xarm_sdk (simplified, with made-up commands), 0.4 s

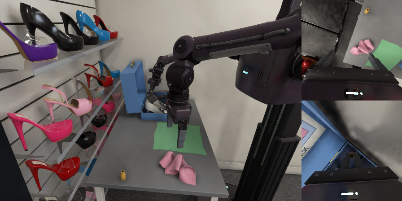R 434 -748 88, 19 -33 -93, -87 -50 0, 15. L 526 153 275, 0 0 -100, 0 -100 0, 110. Base. Camera 706 627 629, -17 -89 -42, -98 18 2
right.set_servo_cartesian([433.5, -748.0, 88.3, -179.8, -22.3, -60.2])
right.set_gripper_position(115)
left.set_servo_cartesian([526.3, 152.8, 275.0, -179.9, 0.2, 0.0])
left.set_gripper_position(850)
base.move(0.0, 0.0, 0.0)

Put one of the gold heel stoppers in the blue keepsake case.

right.set_servo_cartesian([432.8, -748.1, 75.3, -179.8, -22.3, -60.2])
right.set_gripper_position(2)
left.set_servo_cartesian([526.2, 152.9, 275.3, -180.0, 0.1, 0.0])
base.move(-0.1, 0.0, 0.0)
